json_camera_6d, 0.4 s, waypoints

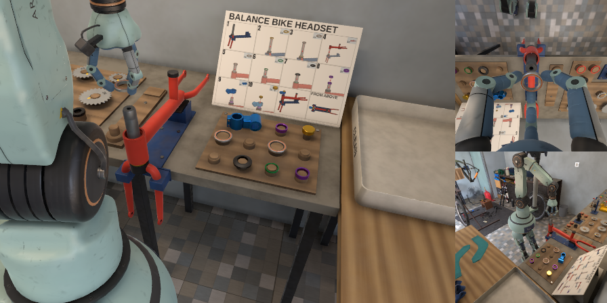R -212 -140 669, -3 75 66, -70 -49 52, 36, tips 0 -25 146, 23 14 146, -22 13 146. Base. Camera 598, 4 -75 -66
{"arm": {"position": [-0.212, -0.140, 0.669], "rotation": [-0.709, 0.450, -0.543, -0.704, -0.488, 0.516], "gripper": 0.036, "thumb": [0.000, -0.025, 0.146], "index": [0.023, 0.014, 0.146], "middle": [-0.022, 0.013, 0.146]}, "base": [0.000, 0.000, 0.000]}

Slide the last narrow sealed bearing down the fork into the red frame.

{"arm": {"position": [-0.214, -0.106, 0.697], "rotation": [-0.709, 0.450, -0.543, -0.704, -0.488, 0.516], "gripper": 0.021, "thumb": [0.000, -0.017, 0.143], "index": [0.014, 0.008, 0.143], "middle": [-0.012, 0.007, 0.142]}, "base": [0.000, 0.000, 0.000]}
